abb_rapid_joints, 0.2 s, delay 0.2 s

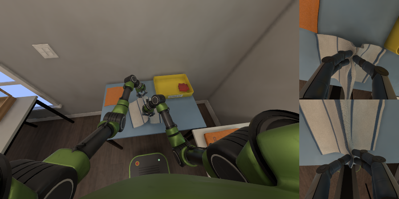R joints -15 3 106 38 -95 110, 465 -48 922, 4 0 -100, 5 -100 0, 3, tips 0 -4 142, 12 15 146, -12 17 145. L joints -16 38 54 37 -76 109, 674 -9 921, 0 1 -100, 14 -99 -1, 2, tips 0 17 143, 12 0 146, -12 -5 144. Torso joints 704. Base. Head -8 56. Camera 105 -10 1698, 55 -8 -83, -14 -99 0
T_ROB_R: MoveAbsJ [-15.2,2.5,106.1,38.4,-94.8,109.8], vmax, fine, tool0;
T_ROB_R: g_MoveTo 2.8;
T_ROB_R: Set_thumb [0.0,-4.1,142.2];
T_ROB_R: Set_index [11.5,14.6,145.8];
T_ROB_R: Set_middle [-11.5,16.9,145.1];
T_ROB_L: MoveAbsJ [-15.6,37.7,54.2,36.9,-76.5,109.4], vmax, fine, tool0;
T_ROB_L: g_MoveTo 2.2;
T_ROB_L: Set_thumb [0.0,16.8,143.2];
T_ROB_L: Set_index [11.5,0.0,146.0];
T_ROB_L: Set_middle [-11.5,-5.2,143.6];
Set_torso [704.1];
Set_base [0.0,0.0,0.0];
Set_head [-7.9,56.0];

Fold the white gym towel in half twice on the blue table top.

T_ROB_R: MoveAbsJ [-7.2,8.8,109.0,38.8,-104.0,97.1], vmax, fine, tool0;
T_ROB_R: g_MoveTo 0.0;
T_ROB_R: Set_thumb [0.0,1.4,139.8];
T_ROB_R: Set_index [11.5,5.6,142.8];
T_ROB_R: Set_middle [-11.5,11.7,143.5];
T_ROB_L: MoveAbsJ [-15.9,44.9,51.5,31.8,-71.8,125.4], vmax, fine, tool0;
T_ROB_L: g_MoveTo 0.0;
T_ROB_L: Set_thumb [0.0,7.7,140.2];
T_ROB_L: Set_index [11.5,9.0,141.7];
T_ROB_L: Set_middle [-11.5,-3.4,143.2];
Set_base [0.1,0.0,0.0];
